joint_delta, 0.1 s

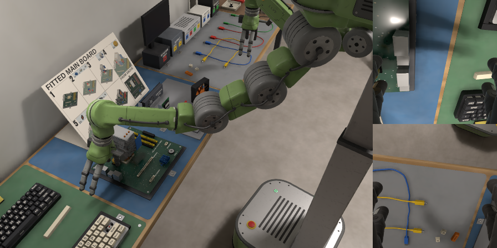R joints 6 -19 80 56 113 156 -3, 477 -235 161, 0 0 -100, -34 94 0, 126, tips 18 -74 147, 18 74 147, -18 74 147, -18 -74 147. L joints 43 34 12 54 141 107 29, 504 624 67, 9 21 -97, -29 94 17, 126, tips 18 74 147, 18 -74 147, -18 -74 146, -18 74 147. Torso joints 742. Base. Camera -147 958 930, 46 -56 -69, -78 -63 -2

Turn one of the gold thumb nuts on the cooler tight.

R498510493495501498503500 L483570457432519450544500t500500500i500500500m500500500 B500500501
